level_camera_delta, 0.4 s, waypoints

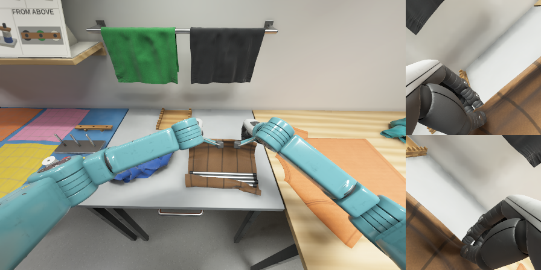R 165 447 420, 0 98 20, 1 -20 98, 0, tips 16 43 123, 21 56 125, 4 54 124. L -21 447 422, 0 98 20, -1 20 -98, 0, tips 16 -42 123, 21 -55 124, 5 -54 123. Base. Head 0 45. Camera 1291, 0 71 71, 100 0 0

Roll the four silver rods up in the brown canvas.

R500487475504500499500t501511496i499491497m500498499 L499488474504500500501t501490496i499508497m500501499 B500500500 E500500
